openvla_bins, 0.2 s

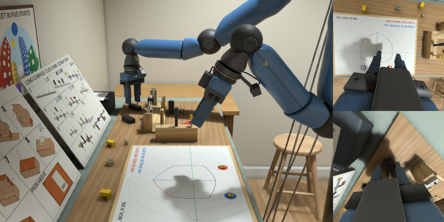R -144 -47 1460, 0 95 32, 70 -23 67, 40. L 82 17 873, -46 81 36, 17 -32 93, 40. Base. Camera 475, -1 -95 -32

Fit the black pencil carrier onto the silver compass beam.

128 136 131 128 128 128 108 128 128 128 128 128 128 108 128 128 128
